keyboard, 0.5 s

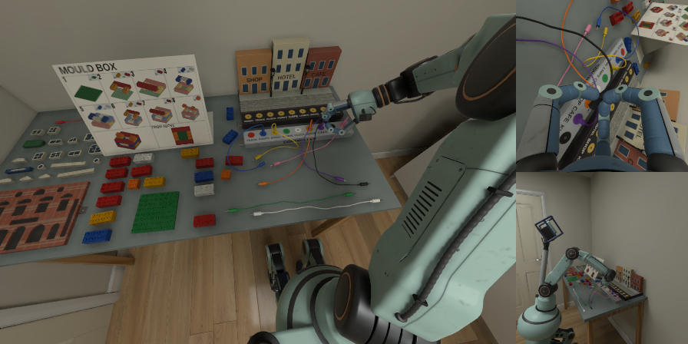R 221 420 435, -77 64 5, -34 -47 82, 5, tips 0 -13 131, 6 6 130, -6 8 130. Base. Camera 552, 0 87 50, 100 0 0

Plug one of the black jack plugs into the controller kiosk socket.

> d46 f15 w71 k21 e15 j10 x5 index 0 -1 -1 middle 0 -1 0
